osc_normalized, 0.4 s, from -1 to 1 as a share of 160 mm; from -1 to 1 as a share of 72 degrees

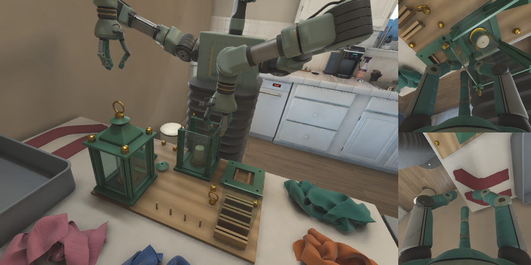R 370 -371 360, 0 0 -100, 55 -83 0, 34, tips 0 -25 146, 22 13 146, -22 13 146. L 364 62 194, 0 -1 -100, 1 -100 1, 16, tips 0 18 146, 12 -8 145, -13 -8 145. Base. Camera 963 186 530, -83 -27 -50, -36 93 9

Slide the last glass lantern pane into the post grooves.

[0.000, 0.000, 0.000, 0.000, 0.000, 0.000, 0.51, 0.000, 0.000, 0.000, 0.000, 0.000, 0.000, 0.000, 0.000, 0.000, 0.002, -0.003, -0.002, 0.000, 0.000, 0.000, 0.67, 0.000, 0.000, 0.000, 0.000, 0.000, 0.000, -0.016, -0.009, 0.013, 0.000, 0.000, 0.000]
